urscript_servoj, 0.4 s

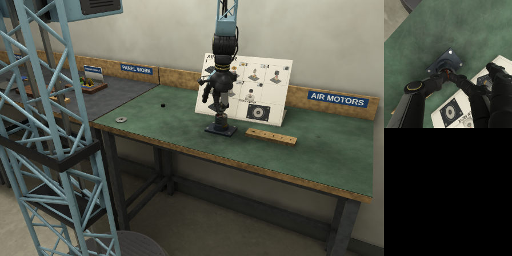R joints 40 70 8 110 -64 1 -22, 525 -260 110, 7 9 -99, 64 76 11, 0, tips 0 -12 175, 30 96 176, 0 9 177, -30 95 176. Torso joints 918. Camera -506 -778 625, 75 47 -47, 53 -85 -2
servoj([0.6915, 1.2145, 0.1314, 1.9257, -1.1250, 0.0101, -0.3856])
rq_move(255)
set_thumb([0.000, -0.012, 0.175])
set_index([0.030, 0.096, 0.176])
set_middle([0.000, 0.009, 0.177])
set_ring([-0.030, 0.095, 0.176])
set_torso([0.918])

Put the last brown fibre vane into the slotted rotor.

rq_move(37)
set_thumb([0.000, -0.082, 0.180])
set_index([0.030, 0.116, 0.164])
set_middle([0.000, 0.082, 0.181])
set_ring([-0.030, 0.120, 0.161])
